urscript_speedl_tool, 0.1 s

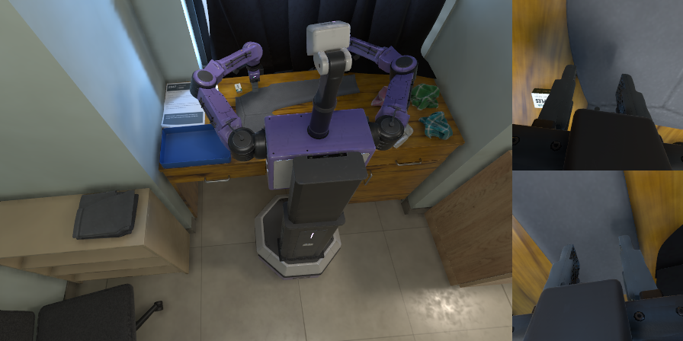R 340 1109 1131, 0 100 -1, 4 1 100, 45. L -56 1108 1076, 0 100 0, 13 0 -99, 45. Base. Camera 1179, -4 88 47, 100 4 0

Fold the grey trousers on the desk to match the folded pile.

speedl(in_tool([0.017, 0.040, 0.073, 0.00, 0.01, -0.21]), a=5) # right
rq_move(133) # right
speedl(in_tool([0.006, -0.031, 0.071, 0.00, -0.02, 0.10]), a=5) # left
rq_move(133) # left
set_base([0.000, 0.000, 0.00])
